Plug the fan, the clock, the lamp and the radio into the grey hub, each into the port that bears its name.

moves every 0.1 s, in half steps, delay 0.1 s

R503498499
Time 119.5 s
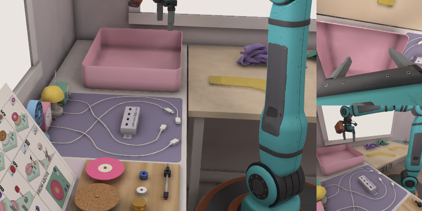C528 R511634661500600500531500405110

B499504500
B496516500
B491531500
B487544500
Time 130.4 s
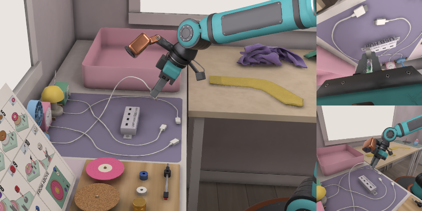C528 R502660570448585508485500401015

R466506483503486547500
R467508485503490547500
R468510488503496547500
R470510494503498542500
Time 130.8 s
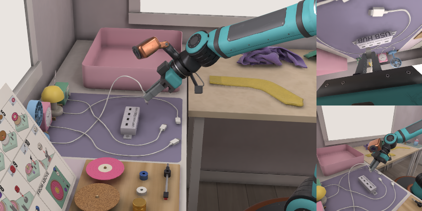C528 R496661567427569504494499400015

R473508495503500538500
R476508499502500526500
R478508500503502517500
R482506500
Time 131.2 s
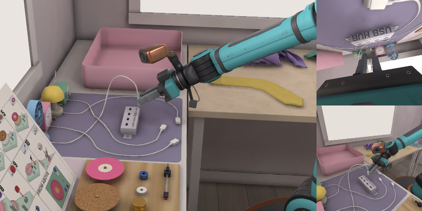C528 R491663566414551504495500400015

hold
hold
hold
hold
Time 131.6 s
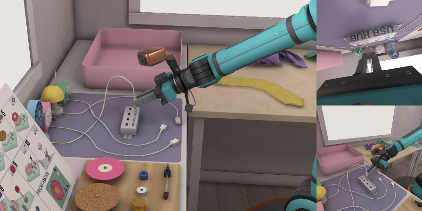C528 R488664566413548505494500400015

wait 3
R496508500499500502500
R487516498
R483522498
R482518500
R485510499
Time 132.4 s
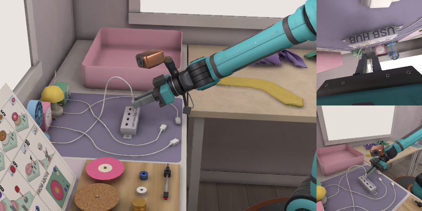C528 R486667566412548505494500400015

R487504500
R491502500
hold
R498502499
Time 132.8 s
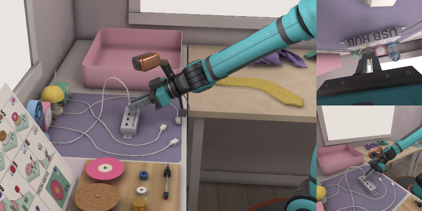C528 R484668566412548505494500400015

R501504498
R501508498
R503508499
hold
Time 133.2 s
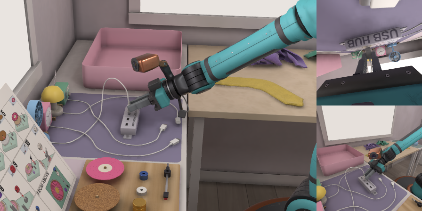C528 R484669566412548505494500400015

hold
hold
R501512498
R501520498
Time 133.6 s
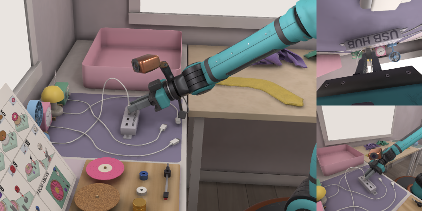C528 R484670566412547505494500400015

R501524498
R500524500
R500522500
hold
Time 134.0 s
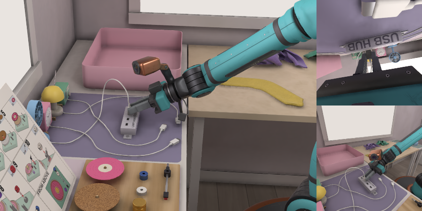C528 R484671566412546505494500400015

hold
hold
R500508500
R500500500
R500496500
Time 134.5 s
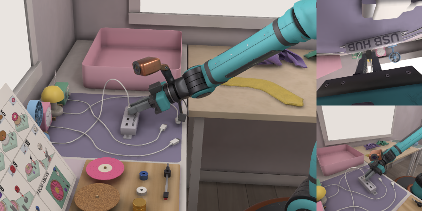C528 R484671566411546505494500400015

R501494498
hold
R503492499
hold
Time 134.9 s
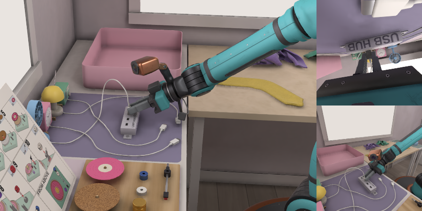C528 R484671566413548505494500400015

hold
hold
R503492499499500502510
hold
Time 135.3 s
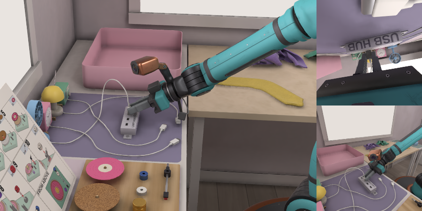C528 R484671566413548505494500400015

R503494499
hold
R507496499
R519490498
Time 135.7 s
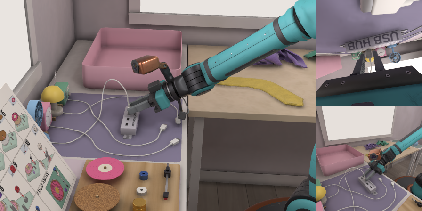C528 R484671566412548505494500400025

R531482496500498496500
R539476493499494484500
R544472489499490470500
R545472487500488464500
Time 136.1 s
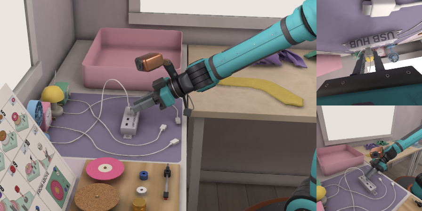C528 R488668565415552503496499400025

R547474483502486461500
R548478477501484458500
R548478473503484454500
R549482466504482453500
